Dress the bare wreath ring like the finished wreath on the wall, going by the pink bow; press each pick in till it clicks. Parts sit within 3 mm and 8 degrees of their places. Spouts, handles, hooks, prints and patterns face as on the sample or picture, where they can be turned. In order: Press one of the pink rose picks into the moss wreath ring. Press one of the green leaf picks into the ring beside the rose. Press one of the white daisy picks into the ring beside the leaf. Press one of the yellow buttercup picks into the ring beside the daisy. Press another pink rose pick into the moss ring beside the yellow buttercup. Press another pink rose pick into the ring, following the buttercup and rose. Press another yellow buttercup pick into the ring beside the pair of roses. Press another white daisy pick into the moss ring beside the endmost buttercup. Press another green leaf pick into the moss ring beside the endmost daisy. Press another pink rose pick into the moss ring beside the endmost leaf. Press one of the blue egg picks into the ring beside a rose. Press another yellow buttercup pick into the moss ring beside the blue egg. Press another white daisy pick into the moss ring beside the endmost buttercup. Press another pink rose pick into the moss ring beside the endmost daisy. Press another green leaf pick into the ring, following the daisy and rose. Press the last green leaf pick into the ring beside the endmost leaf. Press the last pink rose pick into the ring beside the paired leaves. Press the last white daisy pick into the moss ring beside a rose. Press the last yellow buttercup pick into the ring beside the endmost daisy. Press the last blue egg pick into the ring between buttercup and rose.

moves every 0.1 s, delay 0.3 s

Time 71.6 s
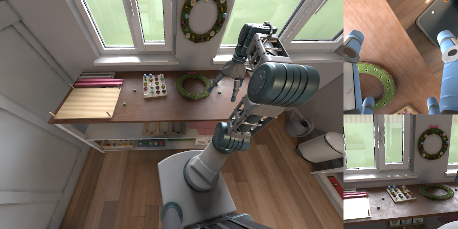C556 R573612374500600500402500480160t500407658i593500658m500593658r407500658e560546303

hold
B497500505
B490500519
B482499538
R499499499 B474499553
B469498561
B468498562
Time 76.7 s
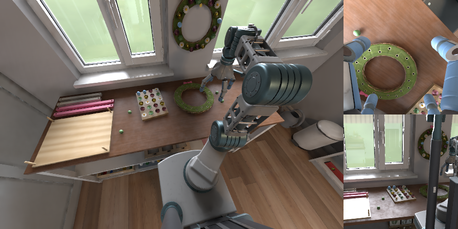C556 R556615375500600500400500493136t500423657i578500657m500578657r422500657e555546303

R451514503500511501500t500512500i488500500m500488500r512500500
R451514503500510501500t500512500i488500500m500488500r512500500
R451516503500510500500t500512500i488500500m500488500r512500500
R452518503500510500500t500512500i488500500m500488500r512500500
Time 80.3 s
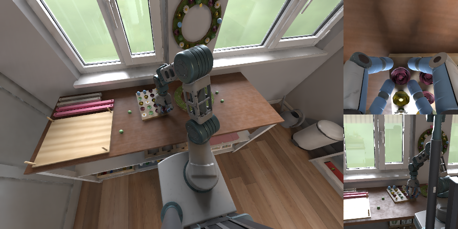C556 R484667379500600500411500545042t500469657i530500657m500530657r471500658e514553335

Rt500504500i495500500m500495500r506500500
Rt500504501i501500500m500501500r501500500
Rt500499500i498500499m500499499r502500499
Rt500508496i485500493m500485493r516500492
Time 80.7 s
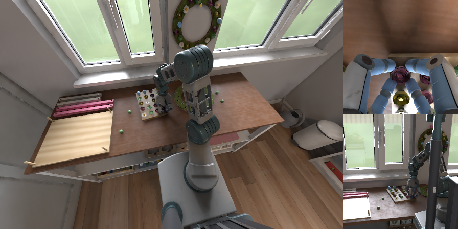C556 R484667379500600500411500545031t500475657i525500658m500525658r476500659e514553335

Rt500516492i472500486m500472486r528500485
Rt500516492
Ri474500486r527500485
Ri473500486m500474486r527500485
Rt500515492i473500485r528500484
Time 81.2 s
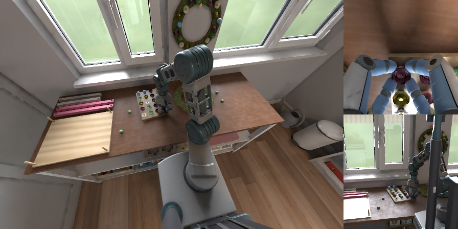C556 R484667379500600500411500545027t500477657i524500657m500523657r478500657e514553335

R500498500t500516492i472500485m500472485r529500484
R500488500i471500484m500472484r529500483
R501477500t500517491i471500483m500471483r530500482
R506467502i470500483
R514463506t500518490i468500481m500469481r532500480
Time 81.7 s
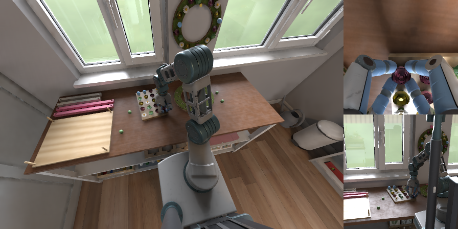C556 R484666379500600500411500545027t500477656i523500657m500523657r478500657e515552334

R527467511t500520489i466500479m500466479r535500478
R539475516
R548486519
R550494520
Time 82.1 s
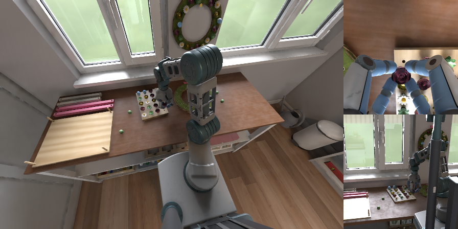C556 R488652381500600501411500545027t500477656i523500657m500523657r478500657e523549328

R551499521
R551500521
R551500521500501500500
R551500521
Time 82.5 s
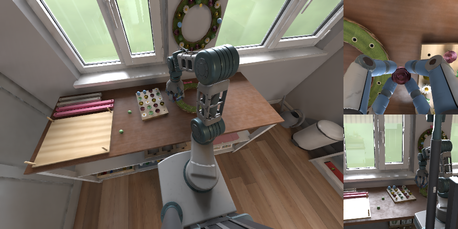C556 R508647389500600500411500545026t500477656i523500657m500523657r478500657e532549329

R551500521
R551500520
R550500520
R550500521
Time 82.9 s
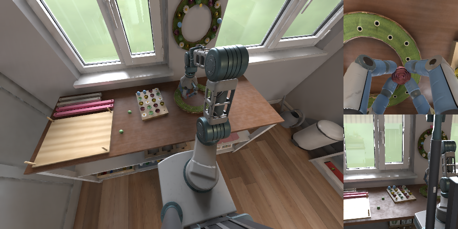C556 R530647398500600500411500546026t500477656i523500657m500523657r478500657e541551334

R550501521
R551501521
R551504520
R547508519
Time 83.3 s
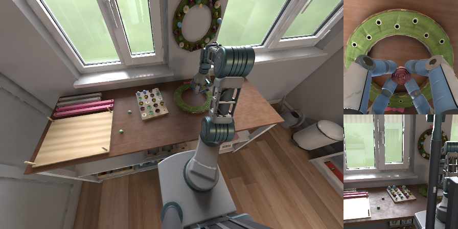C556 R552647406500600500411500546026t500477656i523500657m500523657r478500657e550555341

R535511514
R521512509
R509508504
Ri465501478r535501478
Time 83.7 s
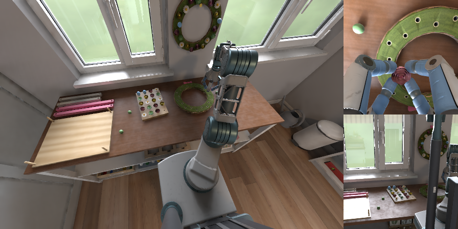C556 R573649414499600500411500546026t500477656i523500657m500523657r478500657e559561348

hold
hold
hold
hold
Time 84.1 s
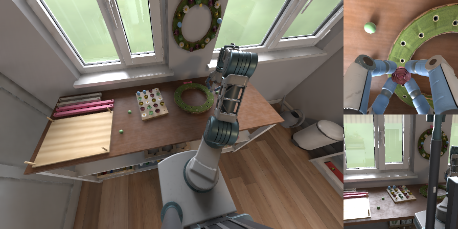C556 R577652416500600500411500546026t500477656i523500657m500523657r478500657e560563349

R500500497 B502500500
R501500495 B505500500
R501500494 B506500500
R500500496 B505500500
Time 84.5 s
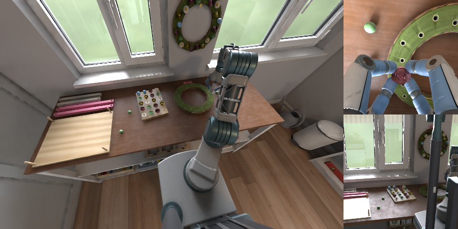C556 R576652415500600500411500546026t500477656i523500657m500523657r478500657e560562349

hold
hold
hold
hold
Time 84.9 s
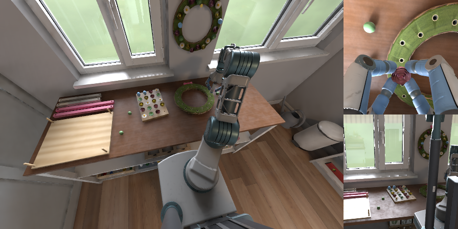C556 R577652414500600500411500546026t500477656i523500657m500523657r478500657e560561348

hold
R498512500
R497524501
R497525501
R499519500
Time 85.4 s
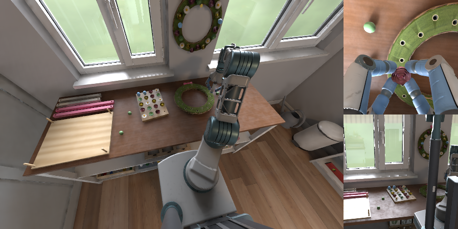C556 R577652414500600500411500546026t500477656i523500657m500523657r478500657e560562348

R500515500
R500514500
R500514500
R500514499
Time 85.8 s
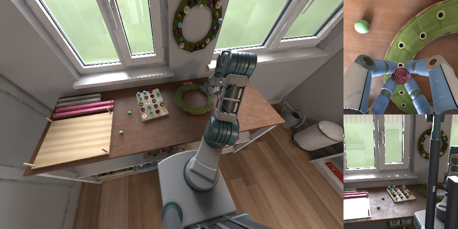C556 R576662414500600500411500546026t500477656i523500657m500523657r478500657e561565351

R500513499t500519490i465501478r535501478
R500515499i466501478r535501478
R500515499t500520489i466500479
R500515499
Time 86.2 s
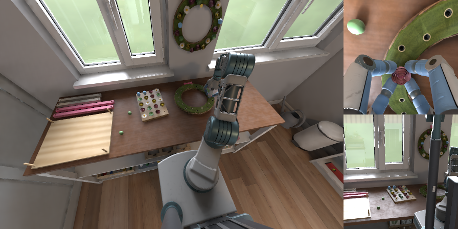C556 R576666414500600501411500546026t500477656i523500657m500523657r478500657e561566353

hold
hold
R500504499
R500496500
R500494500
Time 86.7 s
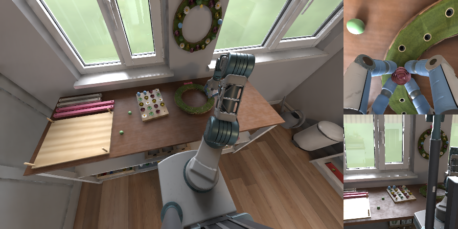C556 R576667415500600502411499546026t500477655i523500656m500522657r478500657e562566354

hold
hold
hold
R500501500t500515493i473500486m500474486r527500485
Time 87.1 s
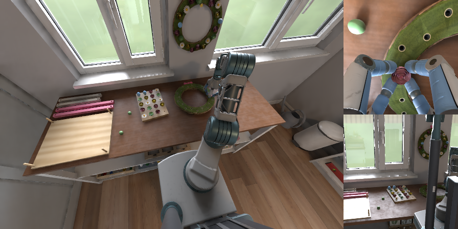C556 R576665414500600500411500546026t500477656i523500657m500523657r478500657e561565352

R499502500t500505498i490500496m500491496r510500496
R499496500t500499500i501500500m500501500r499500500
R499486500t500497500i503500500m500503500r497500500
R496476500t500496500i505500500m500505500r495500500
R489470500t500484500i516500499m500516499r482500499
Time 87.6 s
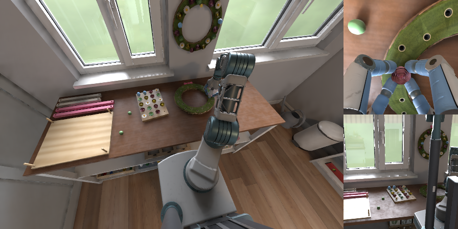C556 R576666414500600500411500546028t500476656i524500657m500523657r477500658e561566352

R474475500t500486501i514500500m500515500r484500500
R459483500m500511500r489500500
R451491500
R449497501
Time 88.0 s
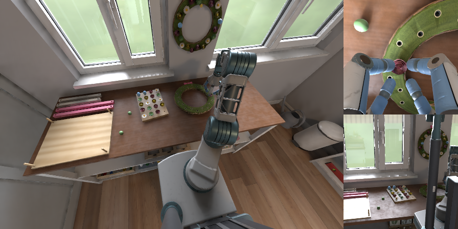C556 R574657414500600501411500546041t500470656i530500657m500530657r471500658e559563350

R448500501
R448500501500499500500
R448500500
R448501500
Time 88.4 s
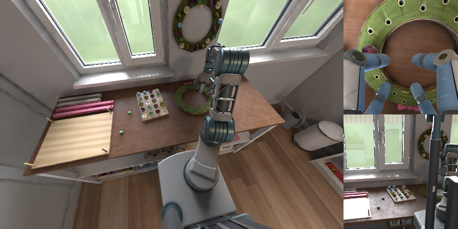C556 R552653415500600500411500546061t500460657i540500657m500540657r460500658e546559348

R448501500
R448500500
R448500500
R449500501
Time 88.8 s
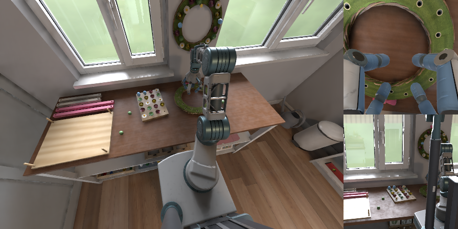C556 R529653415500600500411500545061t500460657i540500657m500540657r460500658e535559349

R449500501
R448500500
R448500500500499501500
R448500501
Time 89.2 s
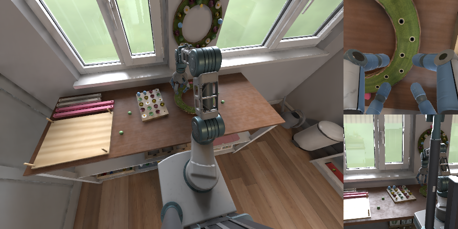C556 R507653415500600500411500545061t500460657i540500657m500540657r460500658e523560351

R449502501
R451505500500500500500
R463508500
R478509501
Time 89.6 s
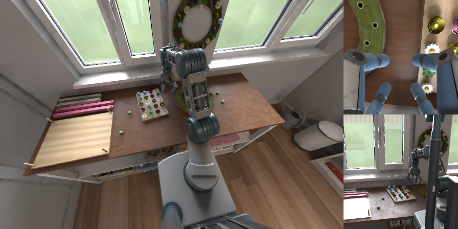C556 R485653416500600500410500544061t500460657i540500657m500540657r460500658e510564353

R491506501
hold
hold
hold
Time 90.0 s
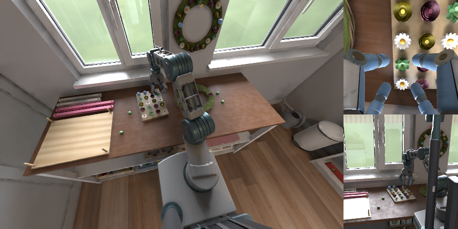C556 R472656416500600500410500544061t500460657i540500657m500540657r460500658e503568355

hold
hold
R501513500t500504500i495500500m500496500r505500500
R501525500
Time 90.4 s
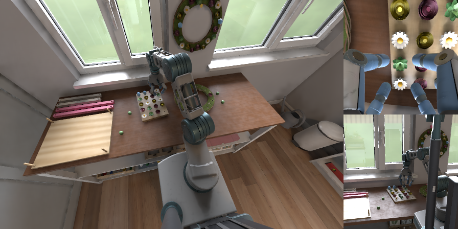C556 R471656416500600500410500544061t500460657i540500657m500540657r460500658e503568355

R501526500m500496500r506500500
R500519500t500504500i495500500m500496500r506500500
R500511500i495500500m500496500r505500500
R500506500t500504500i495500500m500496500r506500500
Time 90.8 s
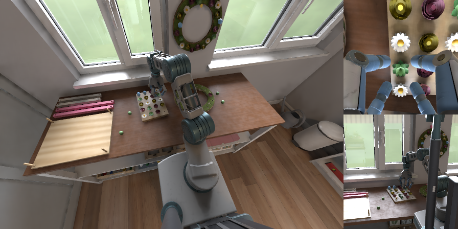C556 R471663416500600500410500544055t500463657i537500657m500537657r464500658e502570356

Rt500504500i495500500m500496500r505500500
Rt500504500i495500500m500496500r505500500
Rt500504500i495500500m500496500r505500500
Rt500504500i495500500m500496500r505500500
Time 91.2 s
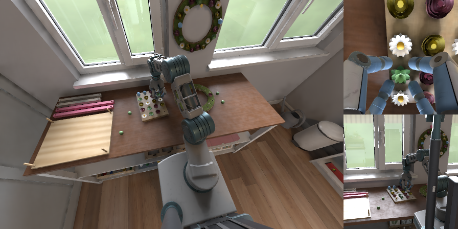C556 R471667416500600500410500544047t500468657i531500657m500533657r470500658e502572358

Rt500504500i495500500m500496500r505500500
Rt500504500i495500500m500496500r506500499
Rt500504501i501500500m500496501r501500500
Rt500504500i501500499m500496500r500500499
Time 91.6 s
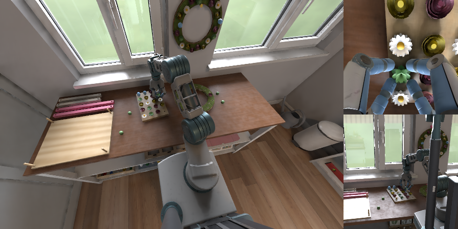C556 R471667416500600500410500544036t500473657i526500658m500528657r476500658e502572358

Rt500499500i497500499m500499500r502500499
Rt500508496i483500493m500487494r516500493
Rt500516491i471500486m500474486r529500485
Rt500519490i469500483m500471483r532500481
Rt500515493i475500487m500477488r527500486
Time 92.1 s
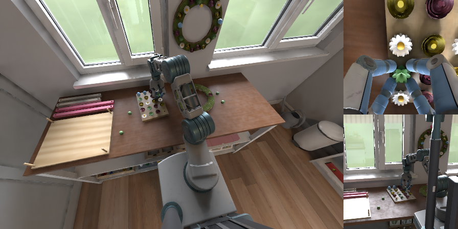C556 R471667416500600500410500544031t500476657i526500658m500525658r476500658e502572358

Ri475500487
R500498500r526500486
R500489500t500514493
R501477499
R506467499
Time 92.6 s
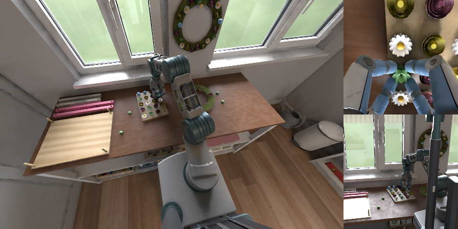C556 R471667416500600500410500544027t500478656i524500657m500524657r478500657e502572358

R514463499
R528467497t500515492i473500485m499475486r528500484
R541474495t500517491i470500483m499472484r531500482
R549484495t500516492i471500484m499474485r529500483e534485489
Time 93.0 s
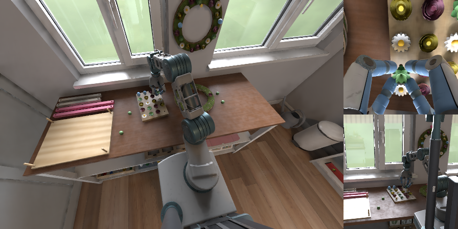C556 R473656416500600501410500544027t500478656i524500657m500524657r478500657e505566354

R552493495t500514494i475500487m499477488r526500486
R554499494m499477488
R553500493m499477488
R553500494
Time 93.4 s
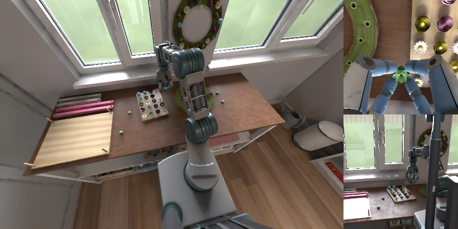C556 R491647414500600501410499544027t500478656i523500657m500524657r478500657e518559349

R554500494t500514493m499477487
R554500494m499477487
R553500494m499477487
R553500494499501499500m499477488
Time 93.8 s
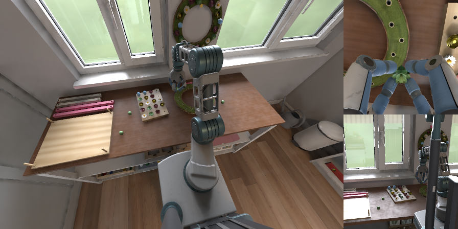C556 R513647411500600500410499544027t500478656i524500657m500524657r478500657e531556344

R553500494m499477488
R553499494500501500500m498477488
R554500494t500515492i473500485m498475486r528500484
R554500494t500514494i474500487m498477488r526500486
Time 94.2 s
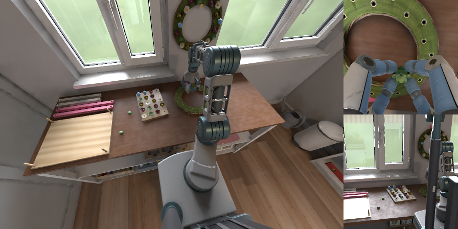C556 R536647408500600500411500545027t500478656i524500657m500524657r478500657e542554341

R553501494m498477488
R553504494t500516492i471500484m498474485r529500483
R550508494t500515492i473500485m498475486r528500484
R537511496t500516492i471500484m498474485r529500483
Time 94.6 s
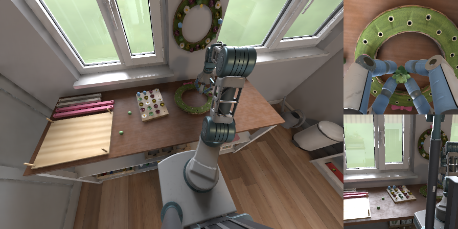C556 R559647405500600500411500545027t500478656i524500657m500523657r478500657e553554339

R522512497t500515493i473500485m498475486r528500484
R509507499m498475486
Rt500514494i474500487m498477488r526500486
R500500500m498477488
